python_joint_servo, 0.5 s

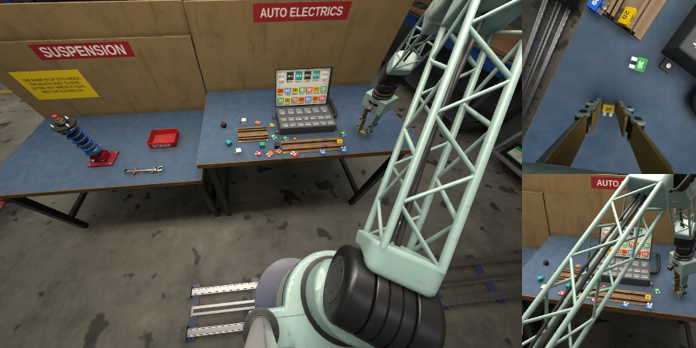R joints 30 53 89 -9 31 43, 802 -484 877, 6 -14 -99, 91 41 0, 38. Torso joints 166. Base. Camera 51 203 1585, 57 -5 -82, -9 -100 0
arm.servo_j([0.528, 0.918, 1.557, -0.166, 0.549, 0.754])
arm.gripper.move(0.038)
torso.move(0.166)
base.move(0.000, 0.000, 0.000)

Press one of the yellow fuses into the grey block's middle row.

arm.gripper.move(0.018)
